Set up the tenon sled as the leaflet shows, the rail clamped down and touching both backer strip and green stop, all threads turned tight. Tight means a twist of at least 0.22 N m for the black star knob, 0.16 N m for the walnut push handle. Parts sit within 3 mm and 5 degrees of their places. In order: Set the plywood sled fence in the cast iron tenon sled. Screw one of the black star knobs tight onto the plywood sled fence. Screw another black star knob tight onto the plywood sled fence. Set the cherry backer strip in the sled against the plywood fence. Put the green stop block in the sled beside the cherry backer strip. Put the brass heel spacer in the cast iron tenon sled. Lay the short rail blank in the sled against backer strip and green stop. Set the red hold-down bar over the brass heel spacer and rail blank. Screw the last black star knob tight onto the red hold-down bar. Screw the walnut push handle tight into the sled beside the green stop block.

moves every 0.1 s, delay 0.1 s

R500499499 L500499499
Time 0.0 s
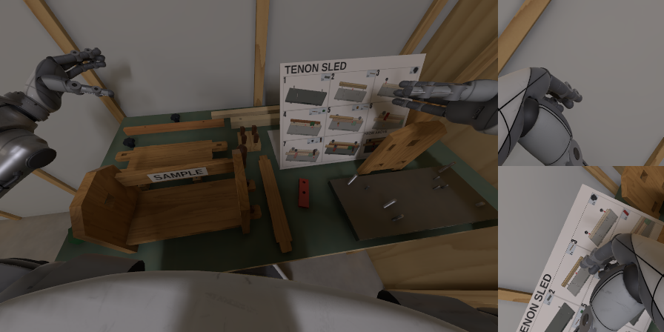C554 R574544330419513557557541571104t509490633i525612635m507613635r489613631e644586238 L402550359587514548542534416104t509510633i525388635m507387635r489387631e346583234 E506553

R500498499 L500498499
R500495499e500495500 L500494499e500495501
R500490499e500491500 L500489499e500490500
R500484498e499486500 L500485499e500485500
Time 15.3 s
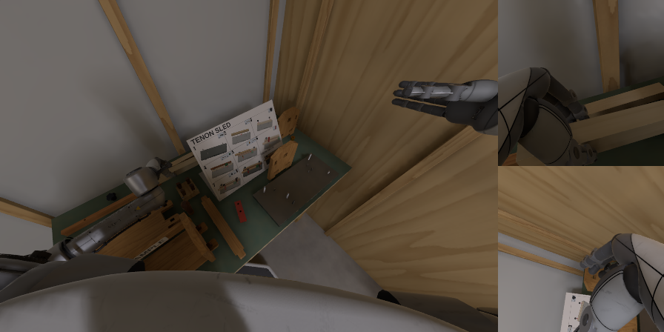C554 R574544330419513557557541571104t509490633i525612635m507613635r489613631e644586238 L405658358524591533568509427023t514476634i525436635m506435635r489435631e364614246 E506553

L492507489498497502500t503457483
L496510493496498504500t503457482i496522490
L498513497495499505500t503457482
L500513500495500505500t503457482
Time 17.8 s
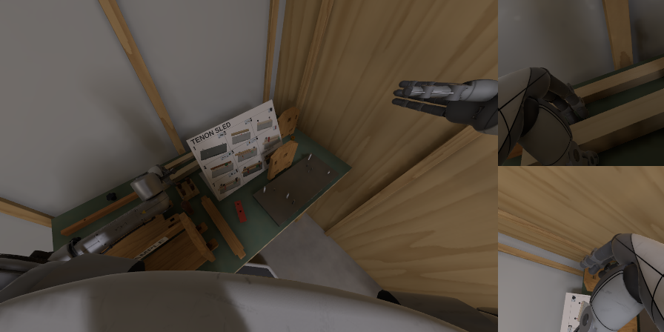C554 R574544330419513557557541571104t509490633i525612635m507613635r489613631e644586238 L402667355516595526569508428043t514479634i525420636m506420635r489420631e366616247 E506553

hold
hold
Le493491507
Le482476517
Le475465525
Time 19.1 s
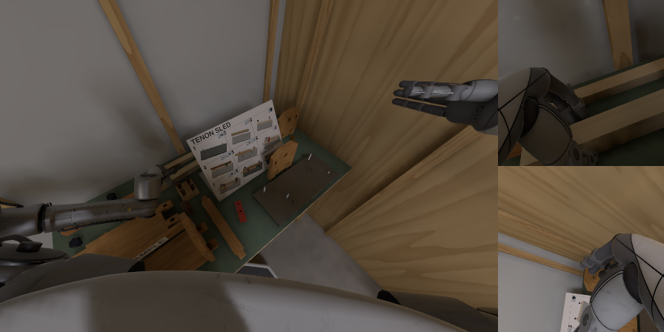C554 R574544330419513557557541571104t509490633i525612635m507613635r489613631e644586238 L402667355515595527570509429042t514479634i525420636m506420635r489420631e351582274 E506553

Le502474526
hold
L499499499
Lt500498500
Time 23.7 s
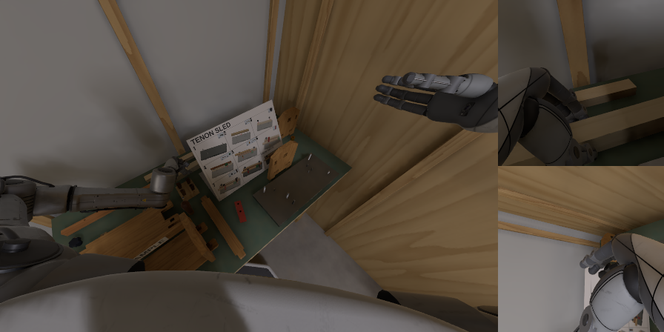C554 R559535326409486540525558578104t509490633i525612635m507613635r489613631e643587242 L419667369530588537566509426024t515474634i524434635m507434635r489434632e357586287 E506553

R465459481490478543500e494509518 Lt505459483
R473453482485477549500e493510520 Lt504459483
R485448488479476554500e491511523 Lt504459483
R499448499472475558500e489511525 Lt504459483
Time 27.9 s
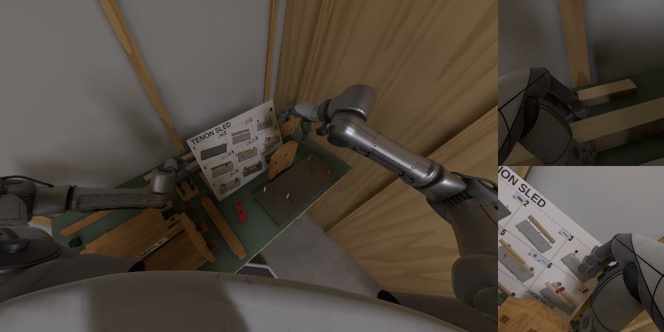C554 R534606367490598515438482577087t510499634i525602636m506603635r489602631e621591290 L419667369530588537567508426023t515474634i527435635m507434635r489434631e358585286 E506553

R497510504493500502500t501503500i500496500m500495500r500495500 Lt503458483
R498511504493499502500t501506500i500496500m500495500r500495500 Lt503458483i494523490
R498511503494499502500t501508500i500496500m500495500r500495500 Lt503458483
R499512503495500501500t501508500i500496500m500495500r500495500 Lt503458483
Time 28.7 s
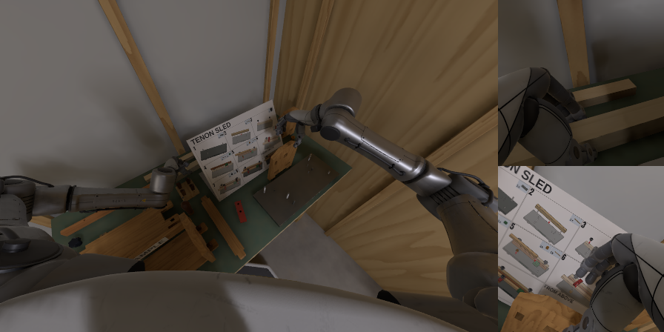C554 R532617369487599500438491578066t512509634i525592636m506591635r489590631e618593292 L419667369530588537566508426024t515474634i522434635m507434635r489434631e358585286 E506553

Rt500503500 Lt503459483r500507497
Rt501503500 Lt502459484
Rt500508499i500495499m500497499 Lt502459484
Rt500499500i500499500m500499500r500499500 Lt502459484r500506498
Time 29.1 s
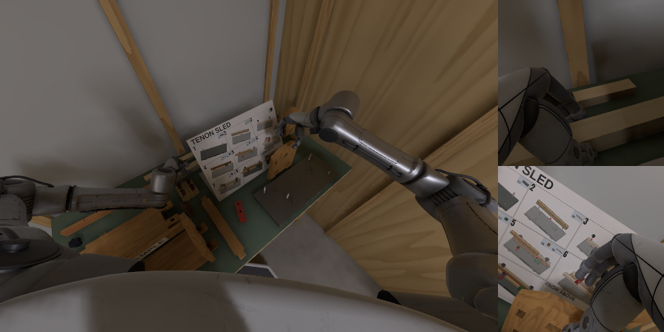C554 R533618369487599500438492578059t512513634i525588635m506588635r489590631e618593292 L419667369530588537566508426024t515474634i522434635m507434635r489434631e358585286 E506553

R501502499t500501500i500498500m500498500r500497500 Lt502459484
R501506499t500503500i500498500r500495500 Lt502459484
R500510499t500500499i500499500r500499500 Lt502459484
R500512498t500502500i500497500m500497500r500498500 Lt501459484
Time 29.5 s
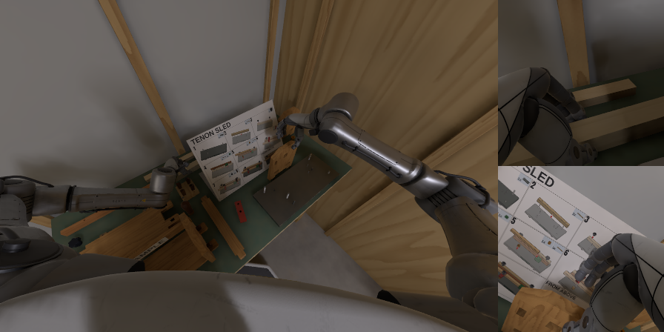C554 R533620369487599500438492578054t513516634i525585635m506587635r489586631e617594291 L419667369530588537566508426024t515474634i522434635m507434635r489434631e358585286 E506553

R501512498500501501500t501504500i500495500m500495500r500496500 Lt501459484
R501512498m500495500r500495500 Lt501459484
R500512499t501504500i500495500m500495500r500495500 Lt501459484
R500511499t501504500i500496500m500495500r500495500 Lt501459484
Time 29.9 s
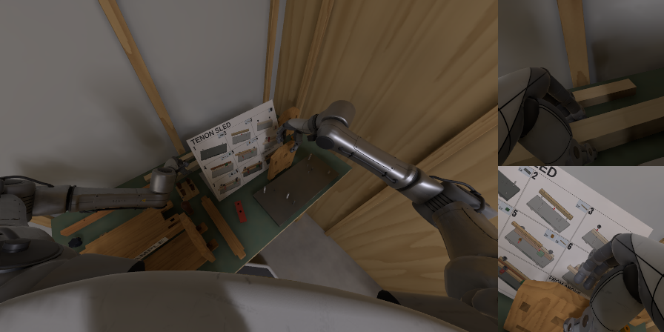C554 R533626369486599500439491578045t513520634i524580635m506581635r489582631e617598289 L419667369530588537566508426024t515474634i522434635m507434635r489434631e357585286 E506553

R500510499i500496500m500496500r500496500 Lt501459484
R500509499t501504500r500497500 Lt500459484
R500506499t500505500i500497500m500498500 Lt500459484i500523491
Rt501514498i500492499m500496499 Lt500459484
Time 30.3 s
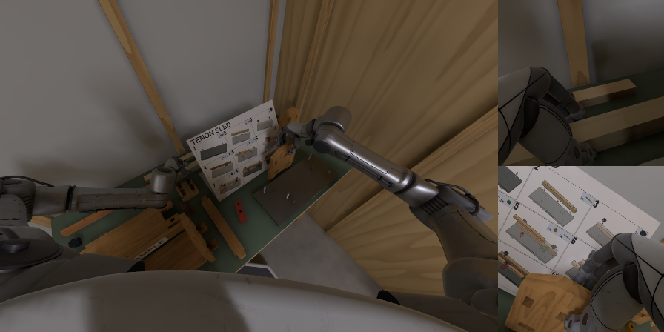C554 R533630369486599500439491578038t514523634i524577635m506577635r489578631e616599288 L419667369530588537566508426024t515474634i522434635m507434635r489434631e358585286 E506553

Rt500501500i501500500m501500500 Lt500459484i500522491
R501499499i500502500m500501500 Lt500459483
Lt500459483
Lt500459483i497521491
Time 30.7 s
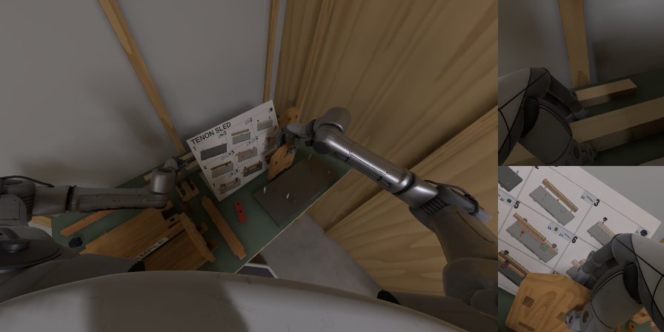C554 R533630369486599500439491578033t515526634i525575635m507576635r489577631e616600288 L419667369530588537567508426023t515474634i526435636m507434635r490433631e358585286 E506553

Ri500501500 Lt500459483
Lt500459484i496520492
Lt500459483
Lt500459483
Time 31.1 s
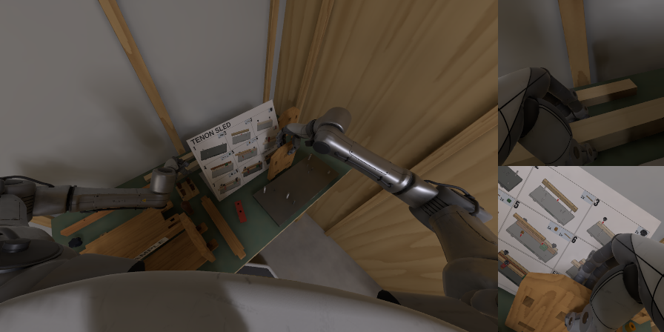C554 R533630369486599500439491578035t514525634i525577635m506577635r489577631e616600288 L419667369530588537567508426024t515474634i524434636m507434635r490433631e358585286 E506553

Lt500459483i498521491
Lt500459484
Rt500502500i500498500m500498500r500498500 Lt500459483
Rt501504500i500496500m500495500r500495500 Lt500459483
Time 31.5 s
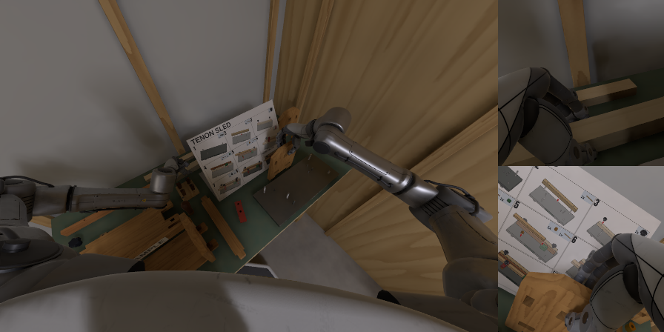C554 R533630369486599500439491578035t514525634i525576635m506576635r489577631e616600288 L419667369530588537567508426023t515474634i526435635m507434635r490433631e358585286 E506553

Ri500496500 Lt500459483i496520492
Rt501504500i500496500m500495500r500495500 Lt500459483
Rt501503500i500496500m500495500r500495500 Lt500459484
Rt500503500i500496500r500495500 Lt500459483
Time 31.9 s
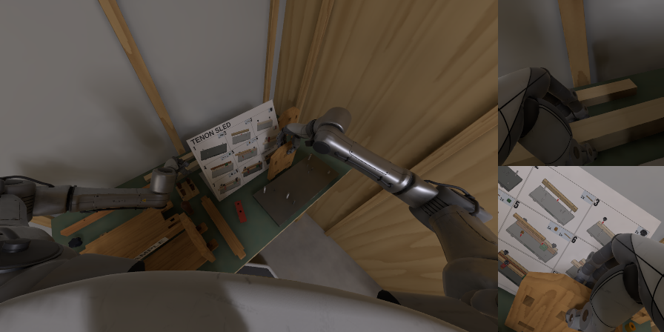C554 R533630369486599500439491578024t515530634i525571635m506570635r489571631e616600288 L419667369530588537567508426024t515474634i525434636m507434635r490433631e358585286 E506553

Rt500503500i500496500m500495500r500495500 Lt499459483
Rt501503500i500496500m500495500r500495500 Lt499459483i497521491
Rt501504500i500496500m500495500r500495500 Lt499459483
Rt500501500i500495500m500495500r500495500 Lt499459483
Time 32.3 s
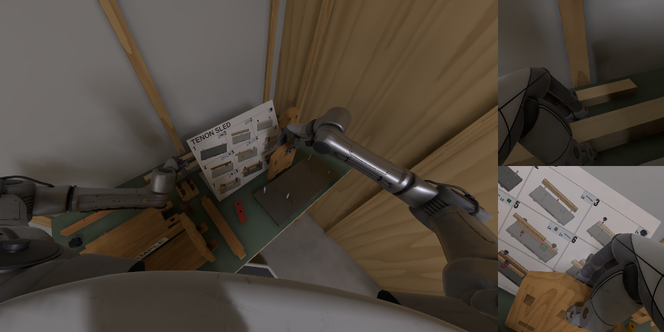C554 R533630369486599500439491578017t516532634i525566635m506565635r489565631e616600288 L419667369530588537567508426023t515474634i526435635m507434635r490433631e358585286 E506553

Rt500499500i500495500m501500500r499500500 Lt499459484i496520492
Ri500495500m500501500 Lt499459483
Ri500497500r500501500 Lt499459483
Rt501507499i500498499m500497499r500499500 Lt499459483
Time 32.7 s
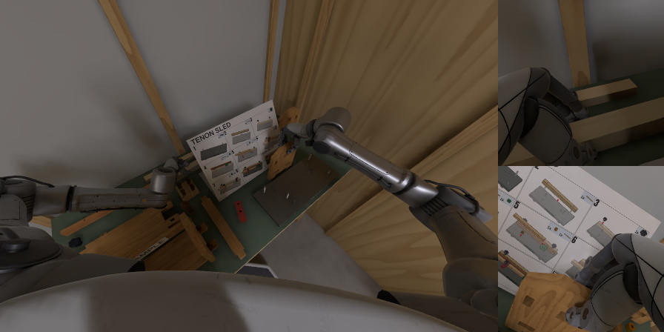C554 R533630369486599500439491578017t515530634i525562636m506565636r488564632e616599288 L419667369530588537567508426024t515474634i526434636m507434635r490433631e358585286 E506553

Rt501513497i499496498m500495499r500498499 Lt499459483
Rt502517495i499493497m500494498r500497499 Lt499459483
Rt501515496 Lt499459483
Rt501515496i499492497m500495498 Lt499459483
Rt501515496 Lt499459483
Rt501515496 Lt499459483
Rt501515496 Lt499459483
R500498499t501515496 Lt499459483
R500496499t501515496 Lt499459483
R499494500t501515496 Lt499459483
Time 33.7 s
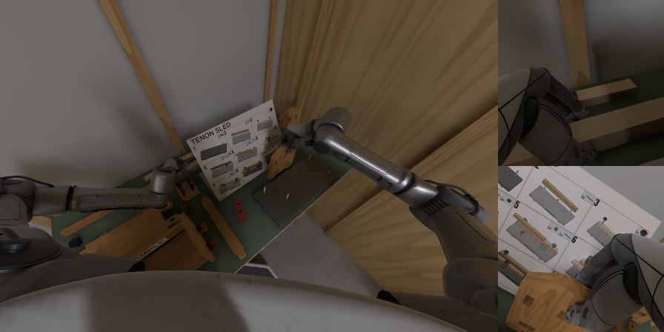C554 R533630369486599500439491578013t516533634i525562635m507563635r488563631e616599288 L419667369530588537567508426024t515474634i526434636m507434635r490433631e358585286 E506553

R497494502t501515496 Lt499459483
R494495503t501515496 Lt499459483
R493496503t501515496 Lt499459483
R492497503t501515496 Lt499459483
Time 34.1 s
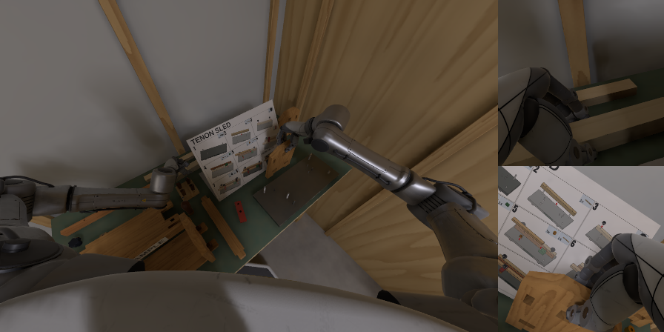C554 R530628370486599500439491578013t516533634i525562635m507563635r488563631e615599290 L419667369530588537567508426024t515474634i526435636m507434635r490433631e358585286 E506553

R493498504t501515496 Lt499459483
R493498504t501515496 Lt499459483i496521491
R494498503t501515496 Lt499459483
R495498502501499500500t501515496 Lt499459483
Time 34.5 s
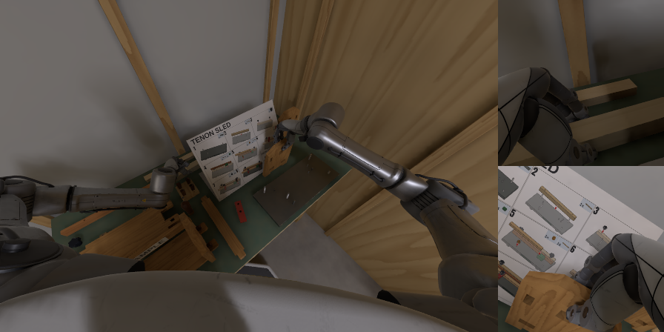C554 R528628372486599500439491578013t516533634i525562635m507563635r488563631e613599292 L419667369530588537567508426024t515474634i526434636m507434635r490433631e358585286 E506553

Rt501515496m499495498 Lt499459483
Rt501515496 Lt499459483
Rt501515496 Lt499459483
Rt501515496 Lt499459483
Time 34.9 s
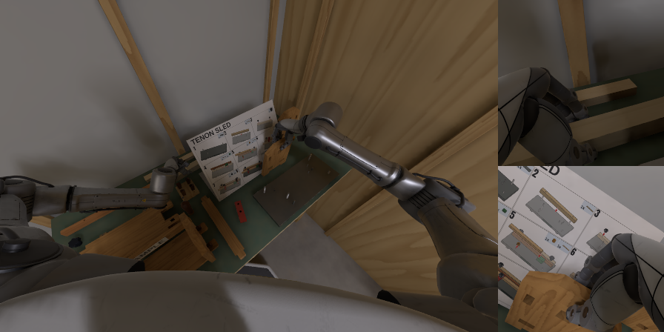C554 R527628373486599501438491578013t516533634i525562635m506562635r488563631e611599293 L419667369530588537567508426024t515474634i525434636m507434635r490433631e358585286 E506553

R500499499t501516496 Lt499459483
R499500500499500499500t501516496 Lt499459483
R499501500499500498500t501515495 Lt499459483
R499502500499500498500t501515495 Lt499459483
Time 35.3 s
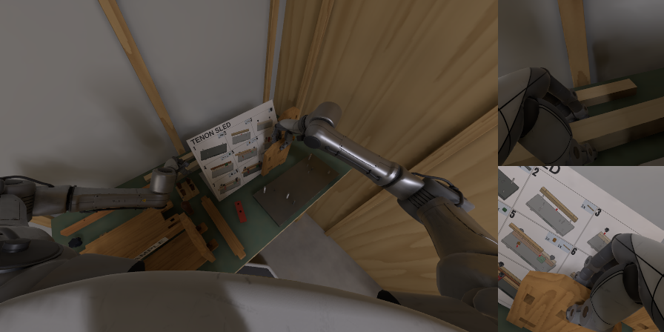C554 R526629373488599500438492578013t516533635i525562635m506562635r488563631e611599294 L419667369530588537567508426024t515474634i525434636m507434635r490434631e358585286 E506553

R500502500t501515495 Lt499459483
R500501500499500499500t501515496 Lt499459483
R500501499t501515496 Lt499459483
Rt501515496 Lt499459483
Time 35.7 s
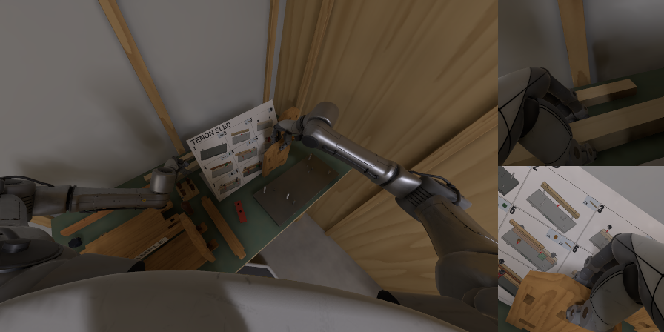C554 R526630373489599499438494578013t516533634i525562635m506562635r488563631e610599294 L419667369530588537567508426024t515474634i525434636m507434635r490433631e358585286 E506553

Rt501515496 Lt499459483
Rt501515496 Lt499459483
Rt501516496 Lt499459483
R500501499t501510497i499495498m500497498r500499500 Lt499459483
Rt500502500i500499500m500499500r500499500 Lt499459483
Rt500499500i500501500m500501500r500501500 Lt499459483
Lt499459483
Rt500499500i500501500m500501500r500502500 Lt499459483
Ri500501500m500501500r500502500 Lt499459483
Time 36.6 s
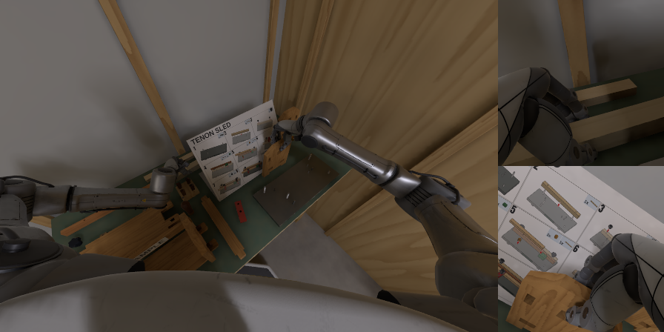C554 R526630373489599498438495578017t515531635i525564635m506564635r488564631e610599295 L419667369530588537567508426024t515474634i525434636m507434635r490433631e358585286 E506553

R501499499t499497500i500504500m500504500r500504500 Lt499459483
Rt499494499i500509500m500509500r500509500 Lt499459483
Rt499492499i500512500m500512500r500511500 Lt499459483
Rt499492499i500512500m500512500r500512500 Lt499459483
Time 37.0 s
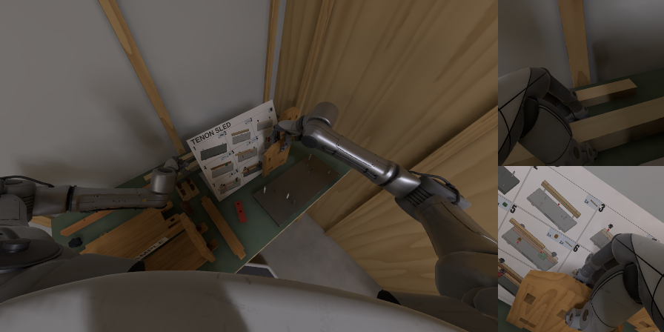C554 R526630373489599498438494578030t514525634i525572635m506572635r488573631e610599295 L419667369530588537567508426024t515474634i525434636m507434635r490433631e358585286 E506553

Rt499495500 Lt499459483
Rt500499500 Lt499459483
Lt499459483
Lt499459483
Lt499459483
Lt499459483
Lt498459483
Lt498459483
Lt498459483
R500498499t500499500i500501500m500501500r500501500 Lt498459483
R500492499 Lt498459483
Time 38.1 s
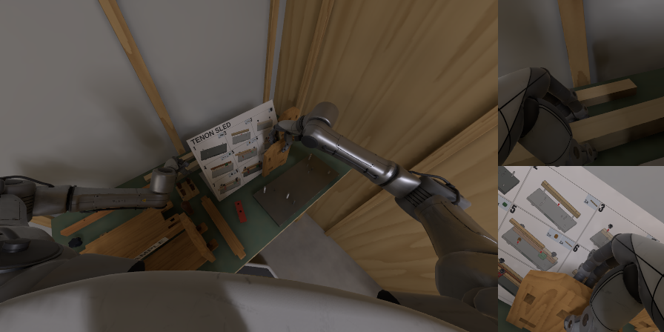C554 R526630373489599498438494578042t514522634i525580635m506580635r488580631e610599295 L419667369530588537567508426024t515474634i525434636m507434635r490433631e358585286 E506553

R501485499t500498500i500502500m500502500r500502500 Lt498459483
R502480498 Lt498459483
R503477496t500498500i500502500m500502500r500502500 Lt498459483
R507473491t499496500i500504500m500504500r500504500 Lt498459483
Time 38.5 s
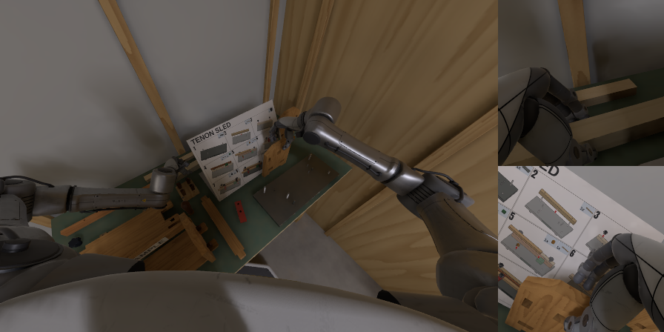C554 R526624373489599499438494578045t514520634i525582635m506582636r488582631e611595296 L419667369530588537567508426024t515474634i525434636m507434635r490433631e358585286 E506553

R509472487t500498500i500502500m500502500r500502500 Lt498459483
R509477489t499496500i500504500m500504500r500504500 Lt498459483
R506485492 Lt498459483
R504492496 Lt498459483
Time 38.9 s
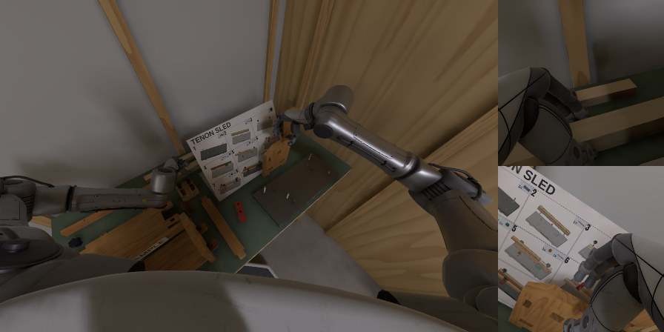C554 R530614369489599499438494578052t513517634i525585635m506585636r488586631e616591295 L419667369530588537567508426024t515474634i525434636m507434635r490433631e358585286 E506553

Lt498459483
Lt498459483
Lt498459483
L500500499t498459483
L500497499t498459483
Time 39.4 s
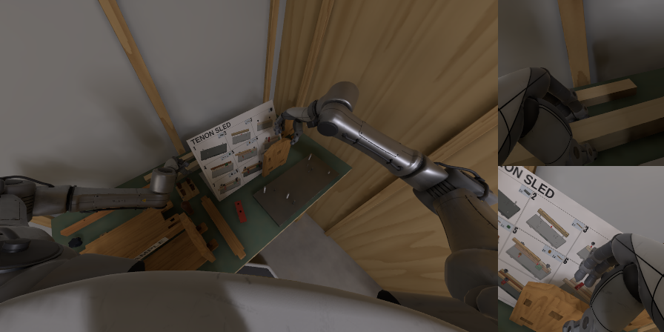C554 R530613369489599499438494578055t513515634i525587635m506587636r488587631e616590295 L419667369530588537567508426024t515474634i525434636m507434635r490433631e358585286 E506553

L500492499t498459483
L500485500t497463486i497519493m499511495e498490503
L500481499t498460484i497520492m499512495e497488503
L501483499t498459483i497521491e498491503
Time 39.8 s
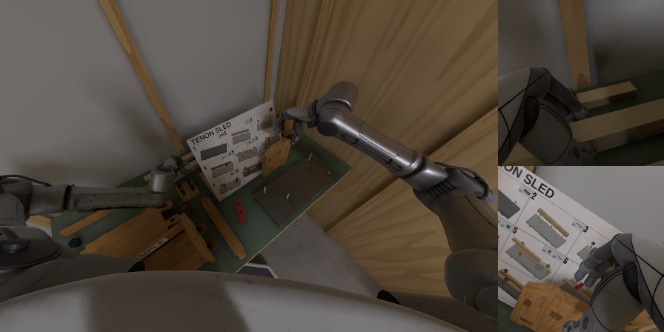C554 R530613368489599498438495578055t513515634i525587635m506587636r488587631e616590295 L419664369530588537567508426024t515474634i525434636m507434635r489433631e357582286 E506553

L501488499t498459483e499495502
Lt498459483e500497502
Lt498459483
Lt498459483
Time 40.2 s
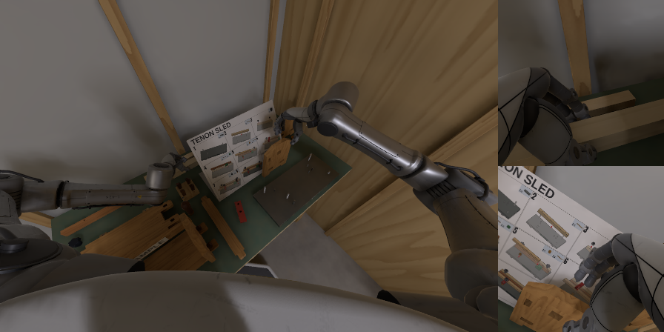C554 R530613368489599498438495578055t513515634i525587635m506587636r488587631e616590295 L419660369530588537567509426024t515474634i526435636m506434635r490433631e356580286 E506553

Lt498459483
Lt498459483
Lt498459483
L501498499t498459483
L502498499t498459483
Lt498459483
Lt498459483
Lt498459483
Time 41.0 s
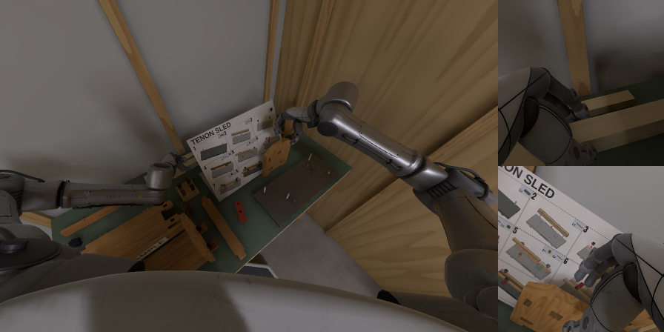C554 R530613368489599498438495578055t513515634i525587635m506587636r488587631e616590295 L419660369530588537567509426024t515474634i526435636m506434635r490433631e356581286 E506553

Lt498459483
L498494498t498459483
L494488497t498459483
L490482497t498459483
L487477496t498459483
L486473496t498459483
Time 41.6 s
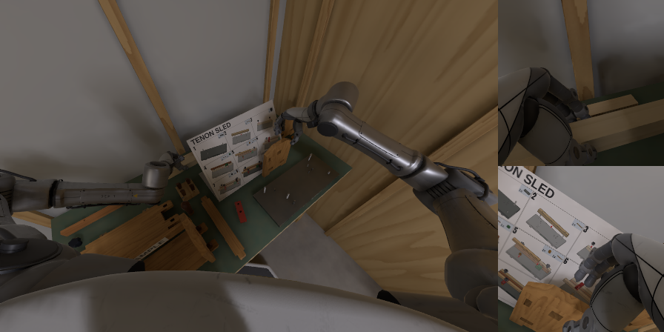C554 R530613368489599498438495578055t513515634i525587635m506587636r488587631e616590295 L416655368530588537567509426024t515474634i526435636m506434635r490433631e353575284 E506553

L486472496t498459483
L487472496t498459483e492473494
L488472496t498459483e493473494
L490469497t498459483e493473493
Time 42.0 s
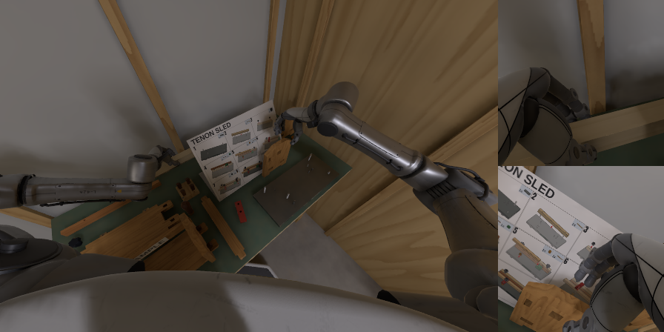C554 R530613368489599498438495578055t513515634i525587635m506587636r488587631e616590295 L410644367530588537567509426024t515474634i527435636m506434635r490433631e349563280 E506553

L491465497t498459483e494473492
L494459498t498459483e495468493
L497454499t498459483
L499453498t498459483
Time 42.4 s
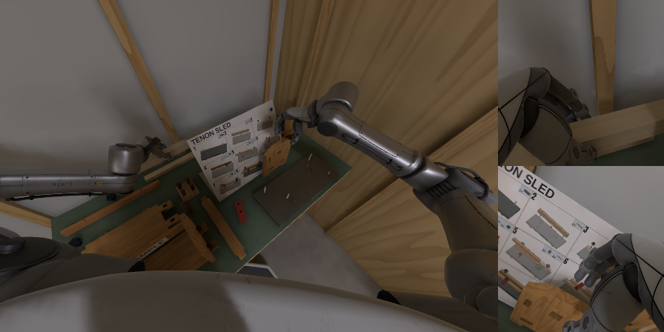C554 R530613368489599498438495578055t513515634i525587635m506587636r488587631e616591295 L406629366530588537567509426024t515474634i527435636m506434635r490433631e346550276 E506553

L500453498t498459483
L500452499t498459483
L500453499t498459483
L500453498t498459483
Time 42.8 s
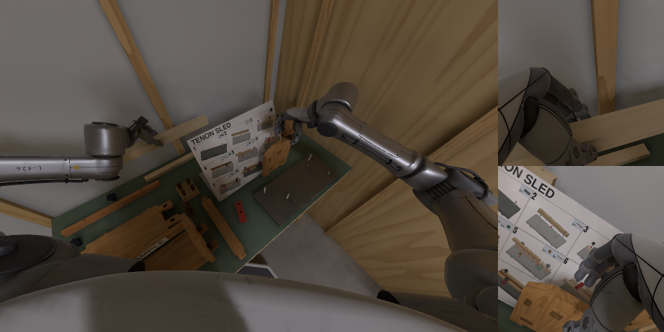C554 R530613368489599498438495578055t513515634i525587635m506587636r488587631e616591295 L406612366530588537567508426024t515474634i527435635m506434635r490433631e346540273 E506553

L499455498t498459483
L499463499t498459483
L501475499t498459483
L501486499t498459483
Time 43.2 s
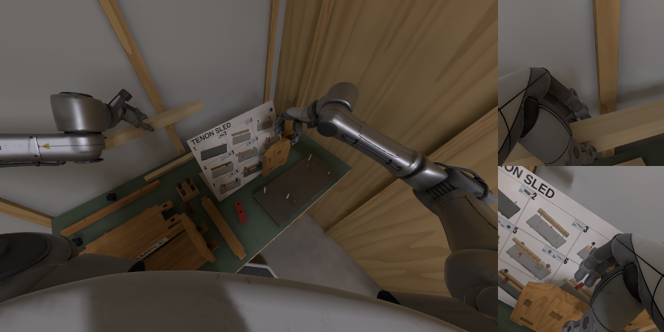C554 R530613368489599498438495578055t513515634i525587635m506587636r488587631e616591295 L405593366530588537567508426024t515474634i527435635m506434635r490433631e346529267 E506553

Lt498459483
Lt498459483
Lt498459483
L501498498t498459483
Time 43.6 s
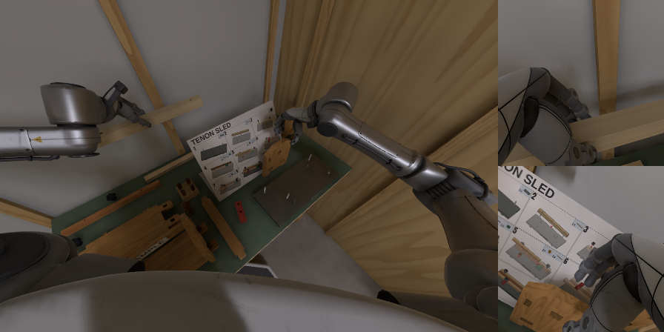C554 R530613368489599498438495578055t513515634i525587635m506587636r488587631e616591295 L405592366530588537567508426024t515474634i527435635m506434635r490433631e346528267 E506553

R501496498 Lt498459483
R501492499 Lt498459483
R501483499 Lt498459483
R501475499 Lt498459484
R501469499 Lt498459484
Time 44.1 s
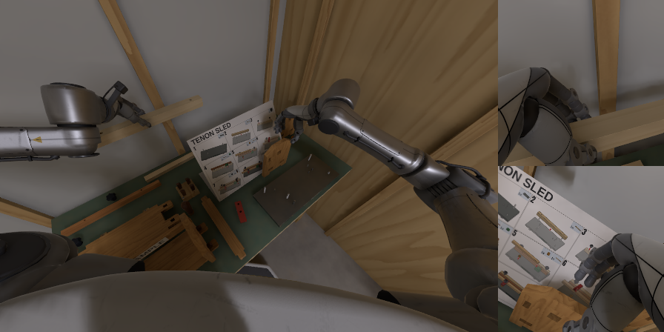C554 R530608368489599499438494578055t513515634i525587635m506587636r488587631e617587297 L405592366530588537567509426024t515474634i527435635m506434635r490433631e346528267 E506553

R501468499 Lt498459483i495521491
R501474498 Lt498459483
R501483498 Lt498459484
R501491499 Lt498459483i498523490
